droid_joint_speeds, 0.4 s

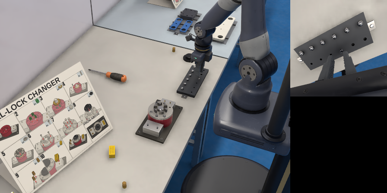R joints 24 24 124 0 32 -14, 308 -111 62, 0 0 -100, -19 -98 0, 24. Torso joints 535. Base. Camera 5 1190 1069, 30 -69 -66, -91 -40 0

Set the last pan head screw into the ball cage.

[0.07, 0.07, -0.01, 0.00, -0.07, -0.07, 0.78, 0.000, 0.000, 0.000, 0.000]
